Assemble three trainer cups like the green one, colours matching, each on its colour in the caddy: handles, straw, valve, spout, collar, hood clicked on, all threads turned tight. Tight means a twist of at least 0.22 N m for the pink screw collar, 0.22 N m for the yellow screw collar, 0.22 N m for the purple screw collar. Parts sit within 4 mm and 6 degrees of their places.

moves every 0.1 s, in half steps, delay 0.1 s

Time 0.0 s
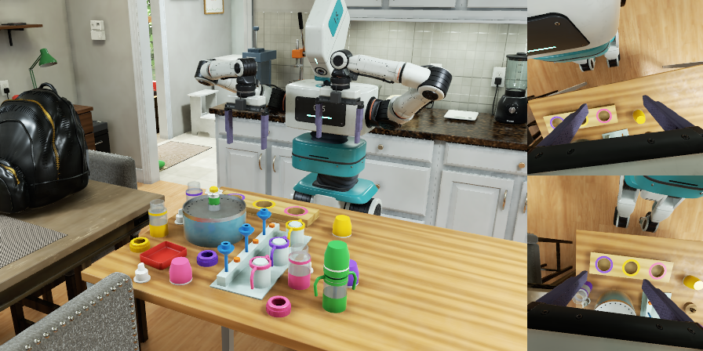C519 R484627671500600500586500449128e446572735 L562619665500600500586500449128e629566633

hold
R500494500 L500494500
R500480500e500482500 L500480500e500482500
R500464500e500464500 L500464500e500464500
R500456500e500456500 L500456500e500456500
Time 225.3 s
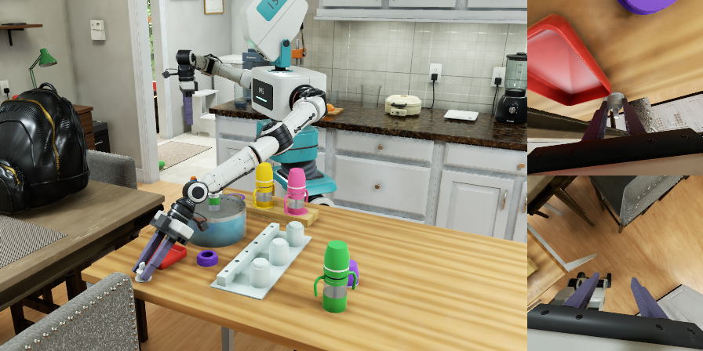C519 R420630772500600500473500596074e436579843 L415680545447571453567500426032e508606617

hold
L500504500500500500492
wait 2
L500484500
L500460504
L505428522500498500500
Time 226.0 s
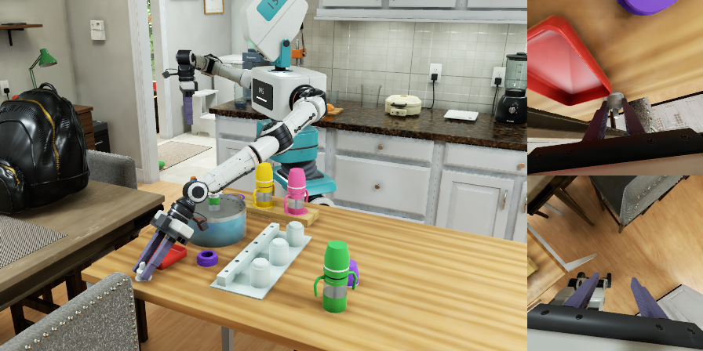C519 R420630772500600500473500596074e436579843 L415679546447571453567500426032e509605617

L509408544500496500500
L516410567500494500500e554426478
L519422589502492499500
L523438605502492499500
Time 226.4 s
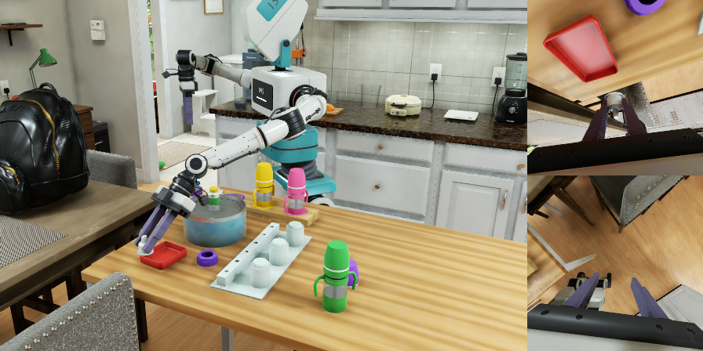C519 R420630772500600500473500596074e436579843 L417661554448570451569500427032e519590612

L523448611499494498500
L523458616499494498500
L522464618502492499500
L525470619502492499500
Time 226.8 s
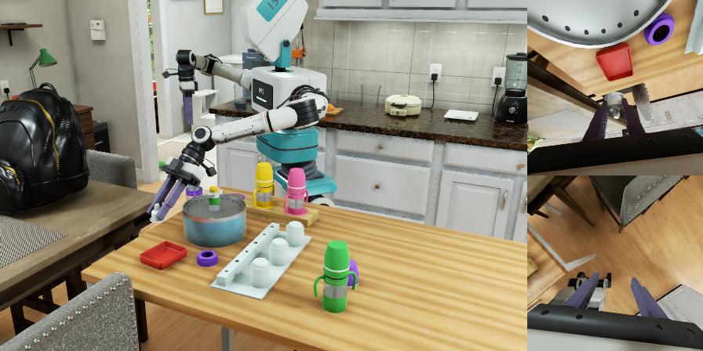C519 R420630772500600500473500596074e436580843 L422649579451570448573500431032e528583610

L525476621502494499500e483480507
L524482624502494499500e470474512
L524486624499492498500
L524490624499492498500
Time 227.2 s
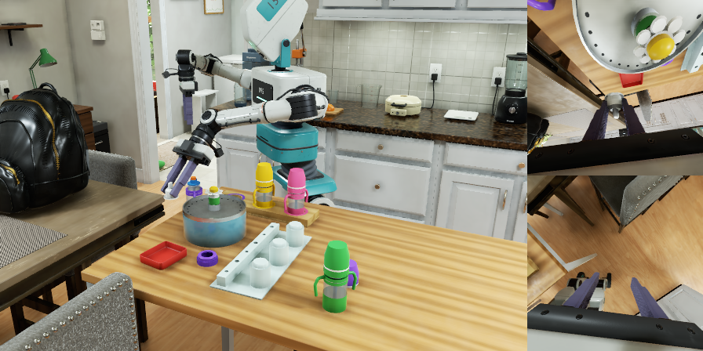C519 R420630772500600500472500596074e436580843 L428643608454570446577500436032e523578612

L524490624502492499500
L527496625501492497500
L526498623501494497500
L522502612502494499500
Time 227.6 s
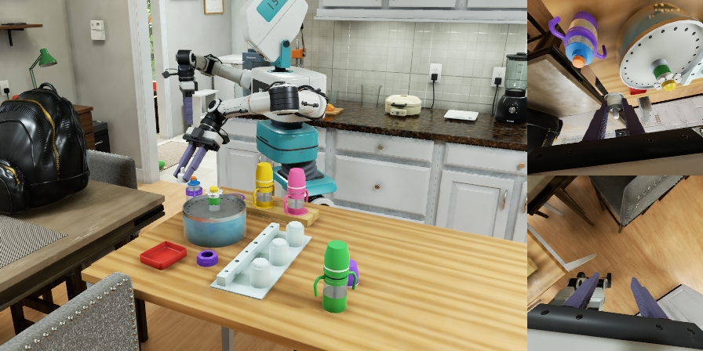C519 R420630772500600500473500596074e436580843 L433641632457570443580500440032e511575617

L521508595502492499500
L516510567499494498500
L507508538499496498500
L502506516
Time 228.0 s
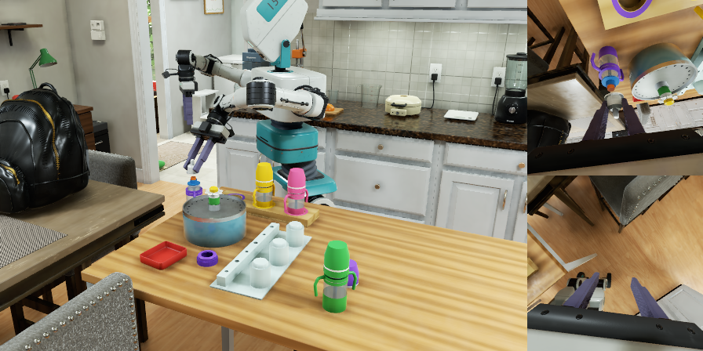C519 R420630772500600500473500596074e436580843 L438642653460570441583500444032e494574629

hold
hold
hold
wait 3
L500514500
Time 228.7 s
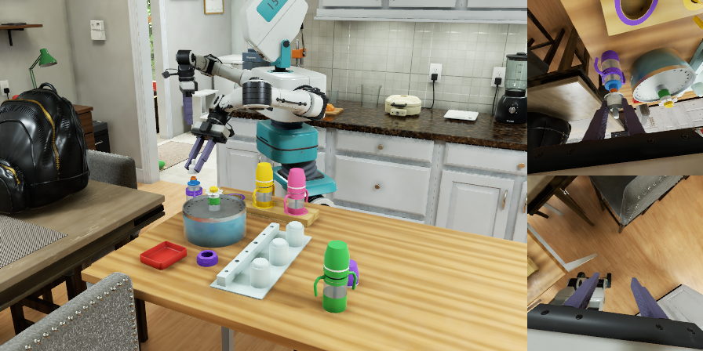C519 R420630772500600500473500596074e436580843 L438643655461570441583500445032e494574629

L499528498501500502500
L499532498
L502528499
L501524502
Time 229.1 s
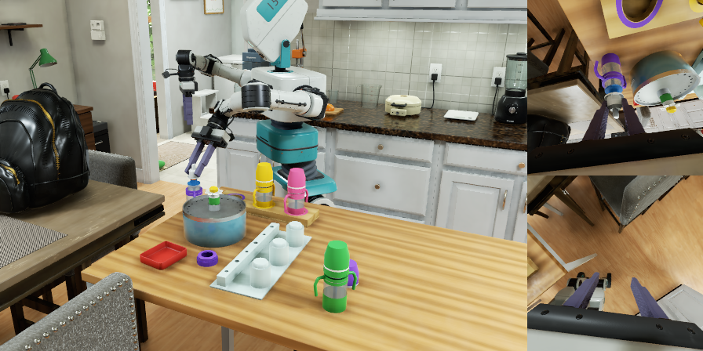C519 R420630772500600500473500596074e436580843 L438648654461570441583500445032e493577629

L501524502
hold
L501526502
hold
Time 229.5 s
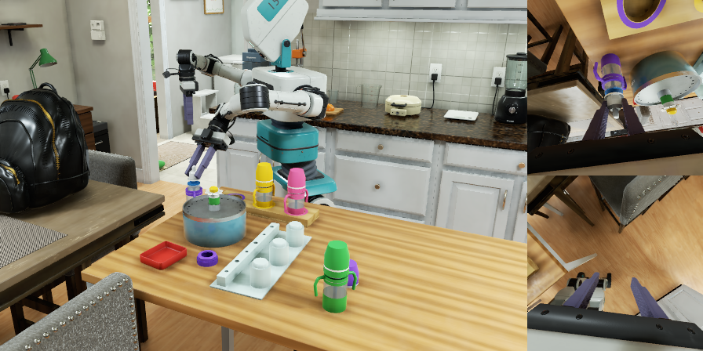C519 R420630772500600500472500596074e436580843 L438648654460568439584500445032e491578630

hold
L500500500
L500478500506500498500
L499468498
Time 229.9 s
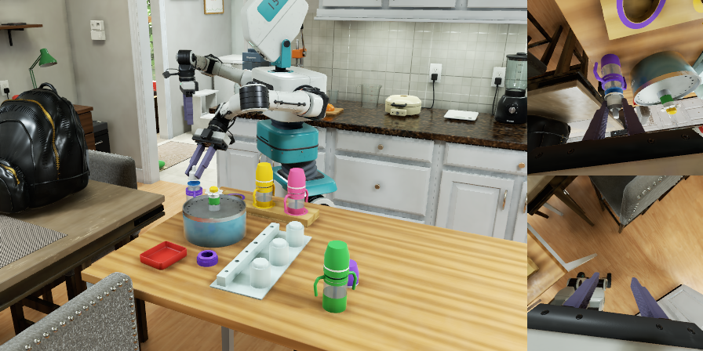C519 R420630772500600500473500596074e436580843 L438648655460569440583500445032e492577630

L503470501502500499500
hold
L499496498
hold
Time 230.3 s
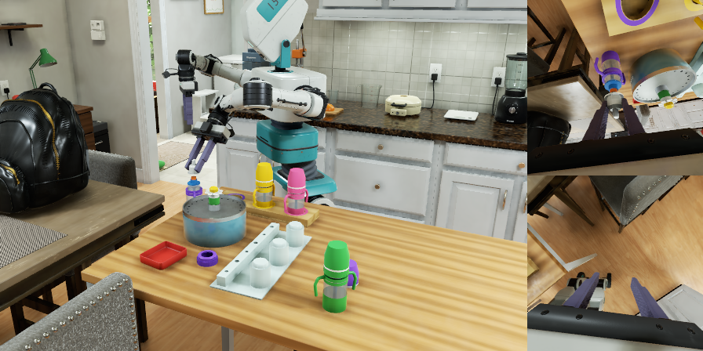C519 R420630772500600500473500596074e436580843 L438643654461571441584501445032e494574628

hold
hold
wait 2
L498514501499500498500
L498528501
